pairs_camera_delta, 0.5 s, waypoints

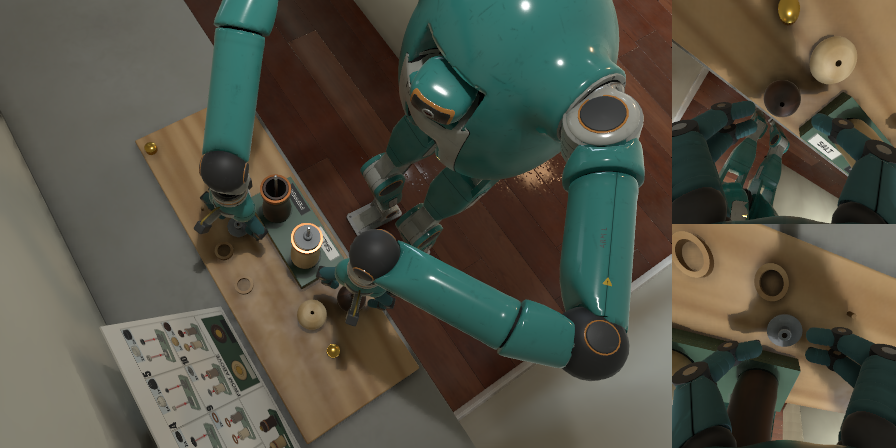R -191 -4 1012, -9 34 94, -79 -60 14, 43, tips 0 -31 130, 12 29 131, -12 29 131. L 33 123 946, -9 34 94, -95 -31 2, 58, tips 0 38 136, 12 -37 137, -12 -37 137. Base. Camera 1010, 9 -34 -94

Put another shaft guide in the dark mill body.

R: position x=-1 y=+1 z=+4 grip=+1 thumb thumb_x=+0 thumb_y=+0 thumb_z=+1 index index_x=+0 index_y=+0 index_z=+0 middle middle_x=+0 middle_y=+0 middle_z=+0 | L: position x=+1 y=+4 z=+11 rotation rx=+0.0 ry=+0.1 rz=+0.1 grip=-1 thumb thumb_x=+0 thumb_y=+0 thumb_z=+0 index index_x=+0 index_y=+0 index_z=+0 middle middle_x=+0 middle_y=+0 middle_z=+0
